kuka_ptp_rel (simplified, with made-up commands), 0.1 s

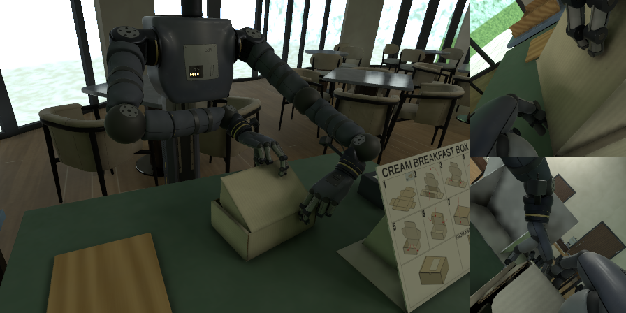R joints 64 20 -100 116 -8 -89 84, 503 24 915, 53 -3 -85, 82 29 50, 56, tips 15 12 125, 24 82 125, 6 83 125, -10 40 65, -21 39 60. L joints 59 13 -50 40 92 -73 -70, 633 65 841, -10 -15 -98, -15 98 -14, 48, tips 15 -15 125, 24 -78 126, 7 -79 125, -10 -40 66, -22 -39 60. Torso joints 709. Base. Camera 1042 -454 1311, -75 49 -44, 53 85 3

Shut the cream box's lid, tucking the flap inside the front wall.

R: PTP_REL {A1 -0.60, A2 -0.01, A3 -0.43, A4 -0.09, A5 -0.79, A6 -0.10, A7 0.33}
R: GRIP(40.0)
L: PTP_REL {A1 -0.02, A2 0.07, A3 0.00, A4 0.17, A5 -0.01, A6 -0.01, A7 0.11}
L: GRIP(48.7)
